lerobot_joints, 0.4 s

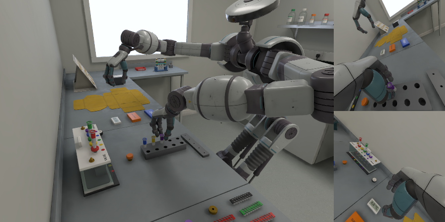R joints 117 44 -77 100 78 -67 22, 800 -101 245, 0 0 -100, 82 57 0, 52, tips 21 22 153, 33 94 154, 9 95 154. L joints 130 73 -116 125 87 -36 -4, 595 227 76, 3 -5 -100, -58 81 -6, 24, tips 21 -36 153, 34 -81 155, 9 -81 154. Torso joints 428. Base. Camera 704 1021 544, -15 -90 -40, -99 16 1
{"right_j1.pos": 116.6, "right_j2.pos": 44.3, "right_j3.pos": -77.5, "right_j4.pos": 99.6, "right_j5.pos": 77.9, "right_j6.pos": -66.8, "right_j7.pos": 21.7, "right_grip.pos": 44, "right_thumb_x.pos": 21.2, "right_thumb_y.pos": 21.8, "right_thumb_z.pos": 153.0, "right_index_x.pos": 33.4, "right_index_y.pos": 93.6, "right_index_z.pos": 154.3, "right_middle_x.pos": 9.2, "right_middle_y.pos": 94.6, "right_middle_z.pos": 154.3, "left_j1.pos": 130.2, "left_j2.pos": 72.8, "left_j3.pos": -116.1, "left_j4.pos": 125.0, "left_j5.pos": 87.0, "left_j6.pos": -35.9, "left_j7.pos": -3.7, "left_grip.pos": 21, "left_thumb_x.pos": 21.2, "left_thumb_y.pos": -35.7, "left_thumb_z.pos": 153.2, "left_index_x.pos": 33.6, "left_index_y.pos": -80.6, "left_index_z.pos": 154.8, "left_middle_x.pos": 9.4, "left_middle_y.pos": -80.6, "left_middle_z.pos": 154.4, "t1.pos": 428.4, "forward.pos": 0.0, "left.pos": 0.0, "turn_left.pos": 0.0}

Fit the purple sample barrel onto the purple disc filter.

{"right_j1.pos": 116.6, "right_j2.pos": 44.3, "right_j3.pos": -77.5, "right_j4.pos": 99.6, "right_j5.pos": 77.9, "right_j6.pos": -66.8, "right_j7.pos": 21.7, "right_grip.pos": 43, "right_thumb_x.pos": 21.4, "right_thumb_y.pos": 21.9, "right_thumb_z.pos": 152.9, "right_index_x.pos": 33.4, "right_index_y.pos": 93.7, "right_index_z.pos": 154.7, "right_middle_x.pos": 9.2, "right_middle_y.pos": 93.9, "right_middle_z.pos": 153.9, "left_j1.pos": 129.4, "left_j2.pos": 72.7, "left_j3.pos": -116.2, "left_j4.pos": 124.9, "left_j5.pos": 86.2, "left_j6.pos": -35.2, "left_j7.pos": -3.6, "left_grip.pos": 21, "left_thumb_x.pos": 21.3, "left_thumb_y.pos": -36.2, "left_thumb_z.pos": 152.9, "left_index_x.pos": 33.8, "left_index_y.pos": -80.4, "left_index_z.pos": 154.4, "left_middle_x.pos": 9.0, "left_middle_y.pos": -80.2, "left_middle_z.pos": 154.4, "t1.pos": 428.5, "forward.pos": 0.0, "left.pos": 0.0, "turn_left.pos": 0.0}
